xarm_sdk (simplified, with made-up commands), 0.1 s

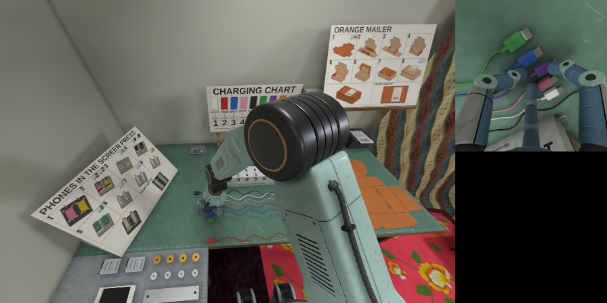R 390 227 18, 2 14 -99, 91 41 8, 27, tips 0 -15 147, 29 16 146, -13 8 146. Base. Camera 55 201 695, 70 -8 -71, -12 -99 0
arm.set_servo_cartesian([389.5, 227.3, 18.2, 175.5, -6.5, 115.0])
arm.set_gripper_position(162)
arm.move_thumb(0.0, -15.4, 146.8)
arm.move_index(29.5, 16.4, 146.2)
arm.move_middle(-13.3, 8.0, 146.4)
base.move(0.0, 0.0, 0.0)

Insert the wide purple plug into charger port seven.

arm.set_servo_cartesian([389.9, 230.3, 16.2, 175.6, -6.4, 114.9])
arm.move_index(29.2, 16.2, 146.5)
arm.move_middle(-13.2, 8.1, 146.4)
